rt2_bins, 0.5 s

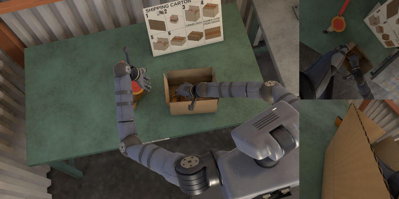R 545 121 49, 0 0 -100, 70 71 0, 29, tips 15 24 124, 24 68 126, 6 67 125, -10 40 59, -21 39 54. L 577 223 338, -13 -92 -38, -24 -34 91, 30, tips 55 -104 74, 27 -144 97, 4 -153 102, -18 -143 100, -40 -123 85. Base. Camera -93 280 1674, 39 1 -92, -26 -96 -12

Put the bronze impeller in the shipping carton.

0 130 116 135 129 129 124 217 128 128 128 128 128 128 128 128 128 128 129 127 127 129 126 128 128 128 128 128 128 176 128 128 128 128 128 128 128 128 128 128 128 128 128 128 128 128 128 128
